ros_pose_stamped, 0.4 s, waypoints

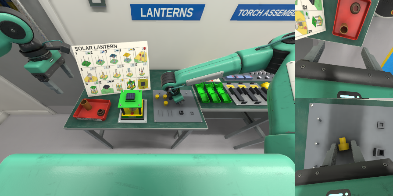R 494 -197 22, 13 -48 -87, -97 -26 0, 34. L 446 362 216, 1 0 -100, -100 -1 -1, 90. Base. Head 0 52. Camera 130 1 514, 61 0 -79, 0 -100 0
right_pose: {position: {x: 0.4938, y: -0.1974, z: 0.0222}, orientation: {x: 0.766, y: -0.589, z: 0.204, w: 0.157}}
right_gripper: {position: 0.0345}
left_pose: {position: {x: 0.4461, y: 0.3618, z: 0.2161}, orientation: {x: -0.711, y: 0.703, z: -0.003, w: 0.004}}
left_gripper: {position: 0.0899}
base: {forward: 0.0000, left: 0.0000, turn_left: 0.000}
head: {pan: 0.001, tilt: 0.906}

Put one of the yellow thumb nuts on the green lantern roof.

right_pose: {position: {x: 0.4937, y: -0.1979, z: 0.0266}, orientation: {x: 0.766, y: -0.590, z: 0.205, w: 0.157}}
right_gripper: {position: 0.0002}
left_pose: {position: {x: 0.4463, y: 0.3618, z: 0.2161}, orientation: {x: -0.711, y: 0.703, z: -0.003, w: 0.004}}
